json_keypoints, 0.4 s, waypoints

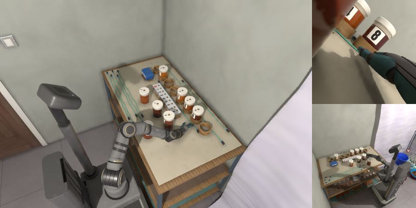R 647 164 -14, 43 17 -89, 89 11 45, 19, tips 58 74 73, 26 100 97, 5 109 101. Base. Camera 71 -501 1187, 30 61 -73, 90 -44 0
{"arm": {"points": [595.7, 143.9, 92.9, 630.3, 161.5, -22.3, 664.6, 165.9, -4.9], "thumb": [57.6, 73.6, 72.6], "index": [25.8, 100.5, 97.1], "middle": [5.4, 109.4, 101.4]}, "base": [0.0, 0.0, 0.000]}

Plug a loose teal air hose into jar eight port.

{"arm": {"points": [587.7, 144.2, 90.2, 620.9, 161.4, -25.3, 653.8, 165.5, -9.4], "thumb": [58.2, 73.4, 72.8], "index": [25.9, 100.4, 96.7], "middle": [3.4, 104.4, 104.5]}, "base": [0.2, -0.2, 0.000]}
